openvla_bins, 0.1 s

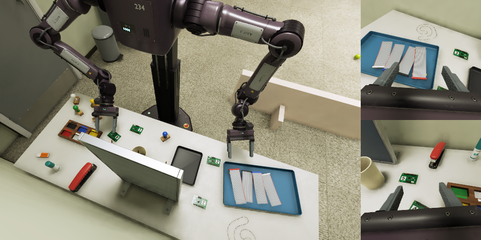R -383 51 945, -7 100 6, -100 -7 1, 75. L 280 162 857, 5 100 8, -100 5 -5, 90. Base. Camera 1741, 2 -50 -87

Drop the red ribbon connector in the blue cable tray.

128 128 128 128 128 128 208 128 127 127 128 128 128 210 128 128 128
